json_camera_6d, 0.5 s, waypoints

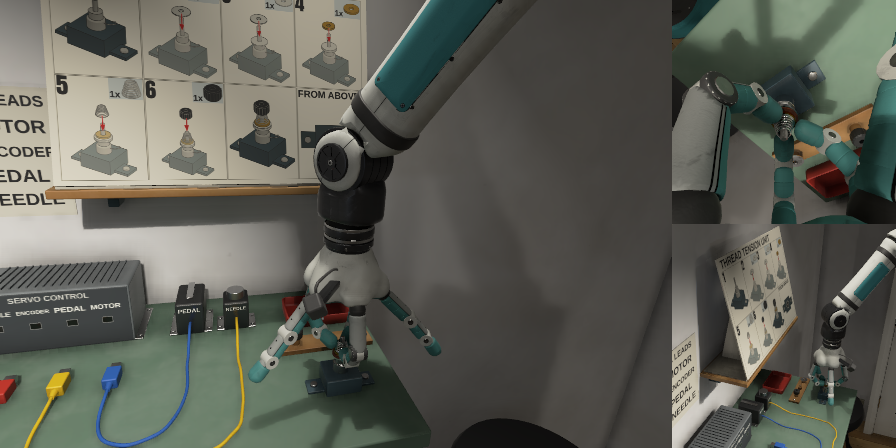R 7 167 505, -5 95 31, -27 -31 91, 18, tips 0 -16 133, 112 -36 130, 10 14 133, -10 14 133, -113 -37 129. Camera 368, 5 -95 -31
{"arm": {"position": [0.007, 0.167, 0.505], "rotation": [-0.962, 0.039, -0.269, -0.268, -0.310, 0.912], "gripper": 0.018, "thumb": [0.000, -0.016, 0.133], "index": [0.112, -0.036, 0.130], "middle": [0.010, 0.014, 0.133], "ring": [-0.010, 0.014, 0.133], "little": [-0.113, -0.037, 0.129]}}

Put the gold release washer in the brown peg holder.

{"arm": {"position": [0.008, 0.167, 0.505], "rotation": [-0.962, 0.039, -0.269, -0.268, -0.310, 0.912], "gripper": 0.000, "thumb": [0.000, -0.011, 0.130], "index": [0.110, -0.036, 0.132], "middle": [0.008, 0.010, 0.131], "ring": [-0.007, 0.010, 0.131], "little": [-0.109, -0.036, 0.133]}}
